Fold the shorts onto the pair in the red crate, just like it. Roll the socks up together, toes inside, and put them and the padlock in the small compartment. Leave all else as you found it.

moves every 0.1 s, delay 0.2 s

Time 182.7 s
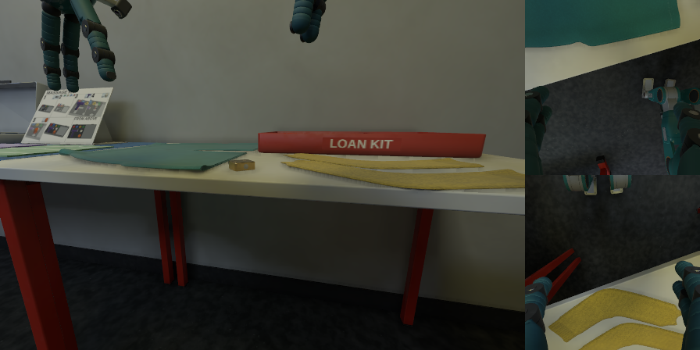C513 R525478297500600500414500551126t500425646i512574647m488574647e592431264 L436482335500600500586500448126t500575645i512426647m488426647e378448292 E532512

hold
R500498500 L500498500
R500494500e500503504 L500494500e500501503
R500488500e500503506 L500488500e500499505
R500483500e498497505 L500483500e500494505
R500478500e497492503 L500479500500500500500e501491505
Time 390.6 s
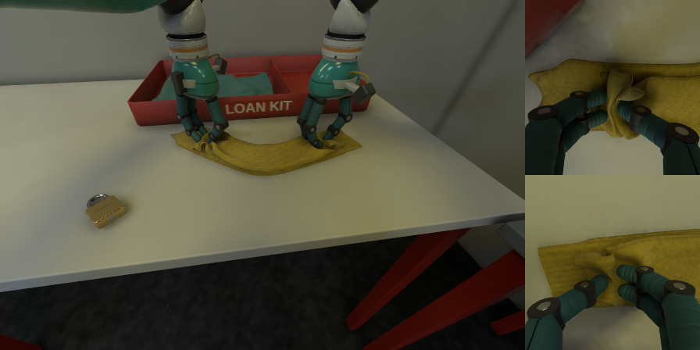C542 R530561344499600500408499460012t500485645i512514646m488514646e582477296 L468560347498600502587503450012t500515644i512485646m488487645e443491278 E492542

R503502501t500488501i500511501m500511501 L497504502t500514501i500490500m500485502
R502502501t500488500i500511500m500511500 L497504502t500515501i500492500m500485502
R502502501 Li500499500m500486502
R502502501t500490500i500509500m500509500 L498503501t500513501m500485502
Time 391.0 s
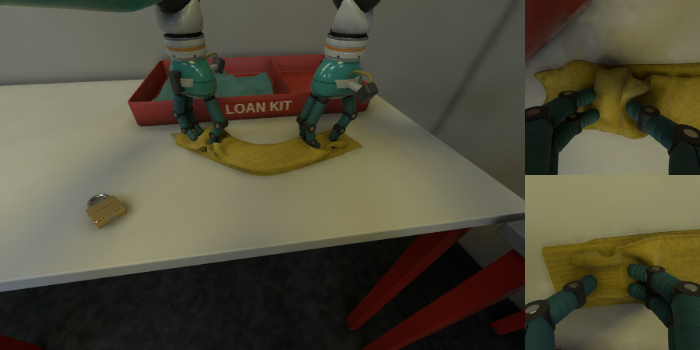C542 R531561345499600500408499460033t500474645i512524646m488525646e582477296 L467560348498600502587503450031t500524645i512473647m488478646e443491278 E492542

R502502502t500502500i500499500m500499500 L497504502t500506501i500501500m500493502
R502502502t500515498i500490499m500489499 L497504502t500501500i500502499m500497501
R502502501t500526493i500481496m500480496 L497504502m500499500
R503501502t500525492i500480495m500480495 L497504502t500497499i500503499m500500501
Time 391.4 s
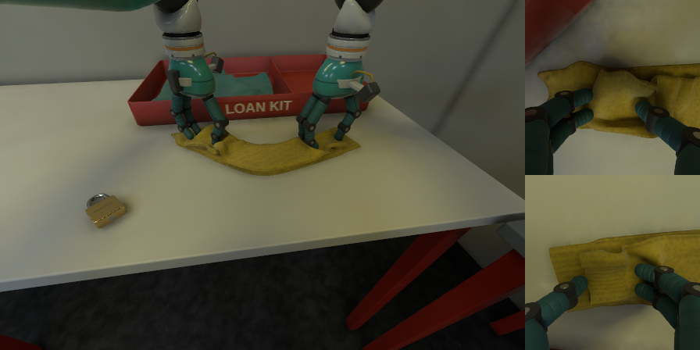C542 R532561345499600500408499460049t500465645i512531646m488532646e583477296 L466560348498600501587502450044t500533645i512472647m488472646e443490278 E492542

R503501502t500513496i500487497m500488497 L497503502t500498500i500501500m500498501
R502500502t500502501i500496500m500496500 L496503502t500501500i500496500m500494501
R502500502t500494503i500503502m500503502 Lt500503501i500493501m500492501
R503500502t500490504i500507503m500506503 L496503501t500503501i500493501m500490502
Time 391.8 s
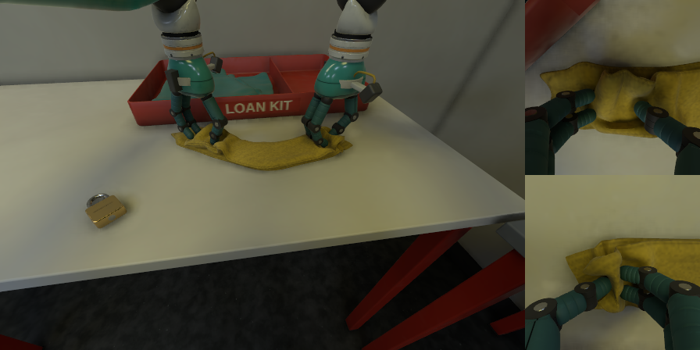C542 R533561345499600500408499460005t500491639i512513642m488513643e583477296 L466560348498600501587502450039t500531645i512474646m488476645e443490278 E492542

Rt500478504i500518503m500518503 L496503502t500505501i500494501m500488502
R502501501t500489503i500509502m500509502 L496504502t500505501i500496500m500487502
R502501501t500487501i500516501m500515501 L497504501t500506501i500496500m500485501
R502502501t500489501i500518501m500518501 L496504501t500506501m500485501
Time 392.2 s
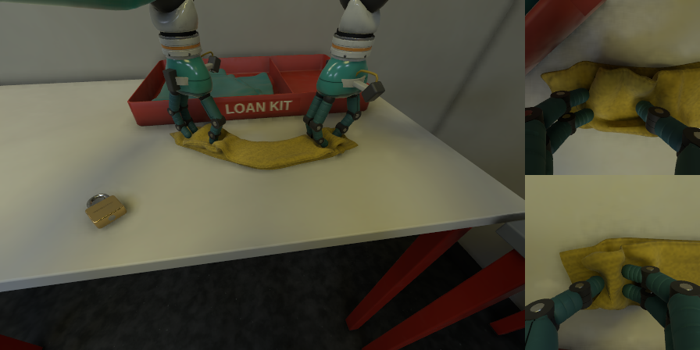C542 R534561346499600500408499460024t500479644i512520645m488520646e584477296 L465559349498600501587502450048t500534645i512467647m488472646e444490278 E492542

Ri500519500m500518500 L496504501t500508500i500496500m500484500
Ri500514500m500515500 L497504501t500508500m500485501
Ri500509500 L497504501t500510500i500496500m500484500
Ri500505500m500505500 L497504501t500510500i500496500m500486500
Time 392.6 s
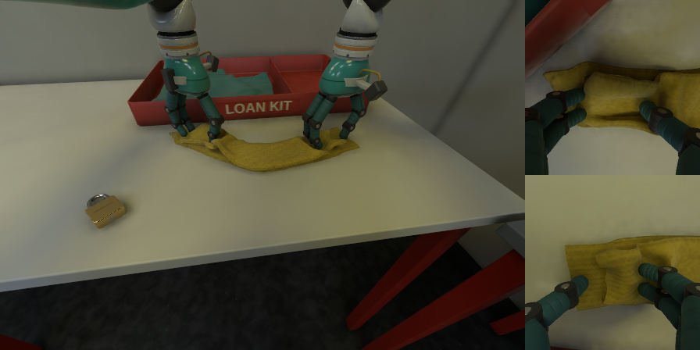C542 R535561346499600500408499460056t500464646i512538646m488538647e584477296 L464559350498600502587502450058t500538646i512463647m488463646e444489278 E492542

Ri500502500m500502500 L497504501t500509500i500496500m500499500
Ri500501500m500499500 L498503501m500506500
Rt500498499i500499500m500498500 Lm500508500
Ri500498501m500497501 Lm500506500
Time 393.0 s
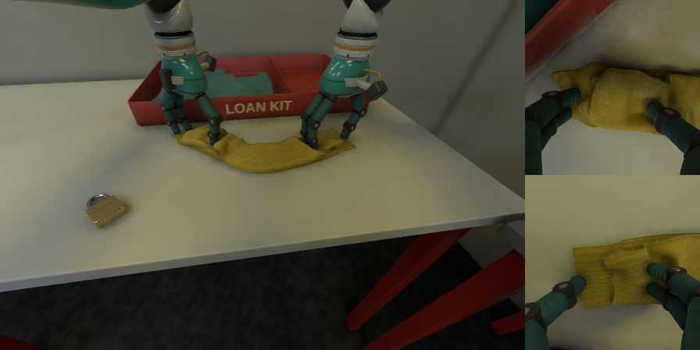C542 R535561346499600500408499460064t500463646i512544646m488544646e584477296 L462560350499600501587502450076t500546645i512459647m488448646e445489278 E492542

Rt500498500i500497501m500496501 Lt500501500
Ri500496501m500496501 Lt500501500
Ri500496500m500495500 Lt500499500
R500502500t500501500i500496500m500495500 Lt500498500
Ri500496500
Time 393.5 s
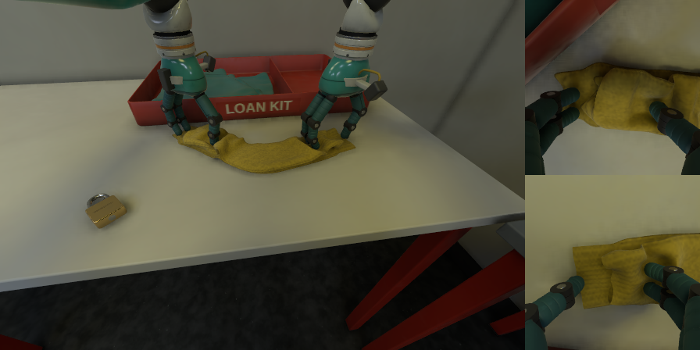C542 R534561346498600500408499460062t500461645i512540647m488540647e584477296 L462560350499600501587502450074t500548645i512458647m488456647e445489278 E492542

Ri500496500m500496500 Lt500497501
hold
R500500500i500497500 L500501500t500497501
R500494500 L501495500t500496500
R500486500 L501488500
R499478500i500501500m500501500 L501479499
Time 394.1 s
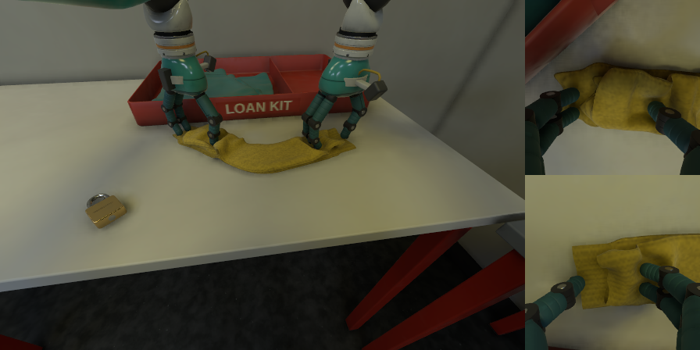C542 R534561346499600500408499460057t500462645i512536647m488536647e584477296 L462559350499600501586502450072t500546646i512457647m488456647e445489278 E492542

R499475499500502500500t500498500i500503500m500503500e504483500 L501474496t500501500i500499500m500499500
R500474497500508500500e505482500 L499473493e478490501
R500475495500513500500t500497500i500504500m500504500e506484499 L497474489t500503500i500498500m500498500
R500476492500516500500 L493475484
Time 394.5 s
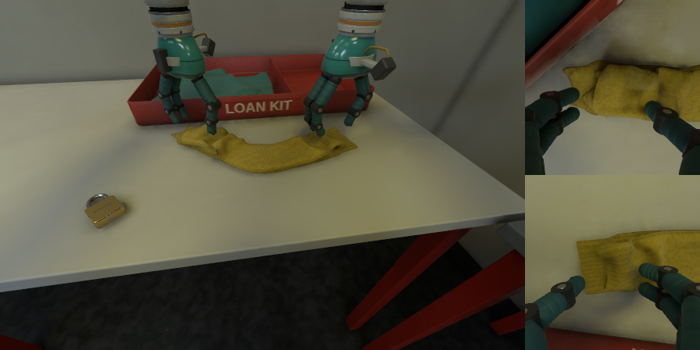C542 R534552346499600500408499461058t500462645i512536647m488536647e586471296 L463551349498600502587503450069t500543646i512457647m488457647e439487278 E492542

R500477488499517500500t500497500i500504500m500504500 L490476478t500503500i500497500m500498500
R500479486499517499500 L487477475
R500480485500517499500t500496500i500504500m500504500 L486478473t500502500i500497500m500498500
R500482484500517500500 L486481473
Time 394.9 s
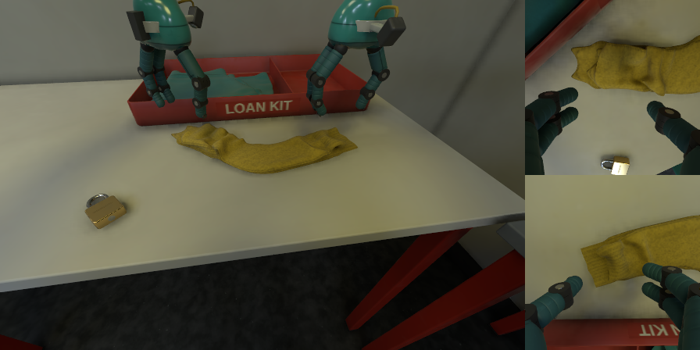C542 R534541343499600500401499483064t500459645i512540647m488540647e590465295 L460539343498600502587503450074t500546646i512455647m488455647e425484277 E492542

R501485485499517500500 L485483473499499499500t500501500
R500486486499516500500 L485484475500498498500
R499488486500516500500 L484485476502497498500
R499489486500516500500e506489496 L483486475503497498500
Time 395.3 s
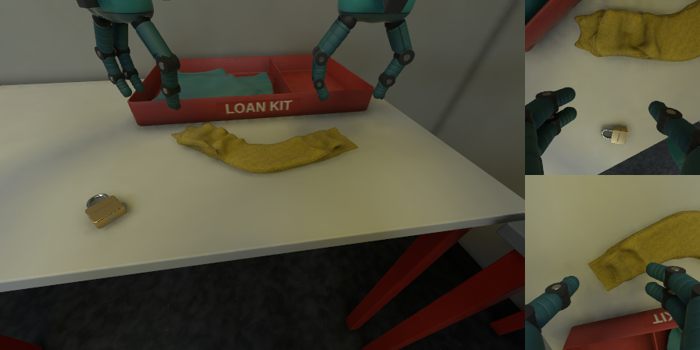C542 R535533336500600501400500509071t500455645i512543647m488544647e594459293 L455530331498600503587503451078t500548646i512453647m488453647e411484271 E492542

R499489486499516500500 L483487475503497497500
R499489486499516500500 L482488475502496497500
R500491485500516500500 L480489475502496497500
R499492485500516500500 L479490474503496497500
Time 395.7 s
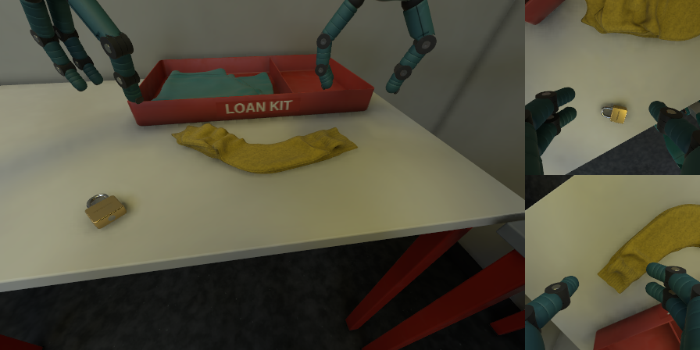C542 R534527330500600501406500533072t500455645i512543647m488544647e597455291 L448524320501600508589503455078t500548646i512453647m488453647e398484263 E492542

R499493485500516500500 L479491474503496498500e471494473
R499495486499514500500 L481493477503497498500
R500497488499512500500 L483495480502497498500
R500497491500509501500 L486497485501498498500
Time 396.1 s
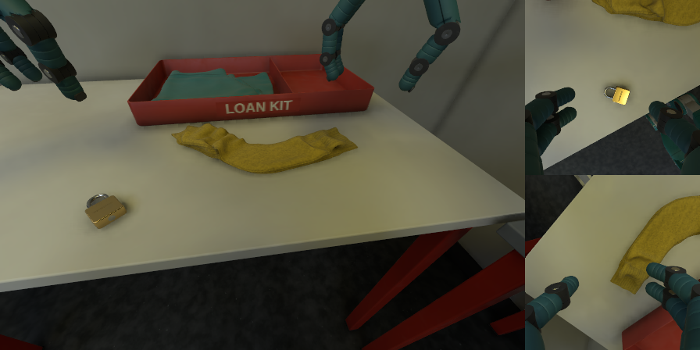C542 R534523323500600501416500555072t500455645i512543647m488544647e600452289 L439519309504599513592501460078t500548646i512453647m488453647e385482252 E492542

R500499494500506500500 L490499490501499499500
L496500495
hold
R500500500
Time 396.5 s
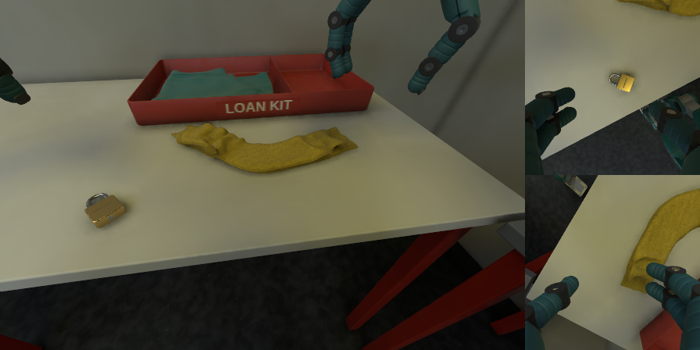C542 R534522319500600501425500566072t500455645i512543647m488544647e602451288 L433517302506598517593501463078t500548646i512453647m488453647e378481243 E492542

hold
hold
L500500500
B504503503
B512509510
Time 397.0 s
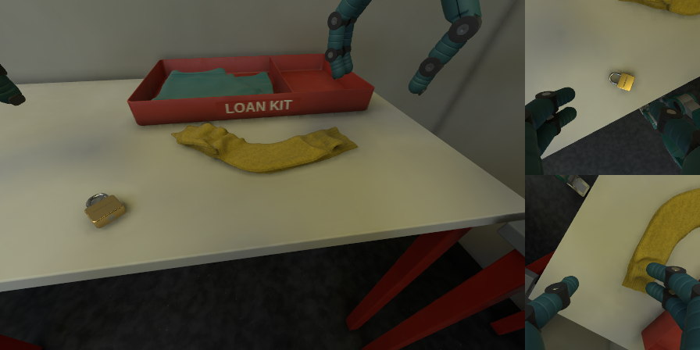C542 R534522319500600500425500567072t500455645i512543647m488544647e601451288 L433517301506598517593501463078t500548646i512453647m488453647e378481242 E492542

B521517518
B528524525
B534530530
B539533533
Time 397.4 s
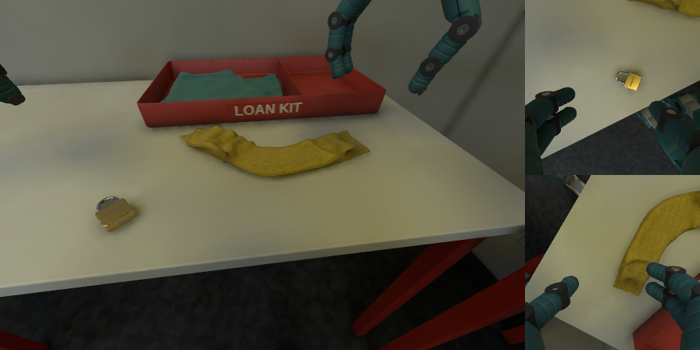C542 R534522319500600501425500567072t500455645i512543647m488544647e601451289 L433517301506598517593501463078t500548646i512453647m488453647e377481243 E492542

B540534534
B538532533
B534529530
B528524525
